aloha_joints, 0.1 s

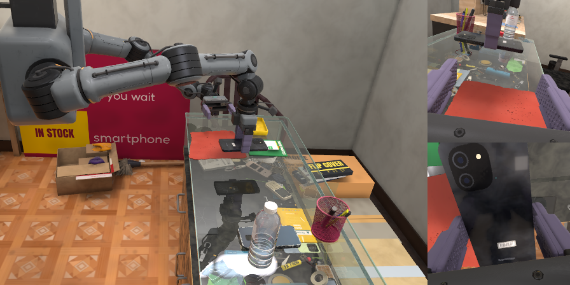R joints 107 9 -122 58 -74 29 -38, 626 -137 1060, 0 0 -100, -6 -100 0, 75. L joints 73 35 -106 63 27 61 -93, 613 74 1067, 0 -100 0, -100 0 -1, 94. Torso joints 462. Base. Camera 162 -1214 1723, 28 82 -50, 96 -27 9
[1.272, 0.619, -1.848, 1.106, 0.468, 1.059, -1.627, 1.00, 1.871, 0.156, -2.124, 1.015, -1.294, 0.514, -0.658, 0.80, 0.462, 0.000, 0.000, 0.000]

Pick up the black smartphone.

[1.272, 0.618, -1.848, 1.105, 0.468, 1.059, -1.627, 1.00, 1.884, 0.113, -2.125, 1.000, -1.299, 0.538, -0.249, 0.74, 0.462, 0.000, 0.000, 0.000]
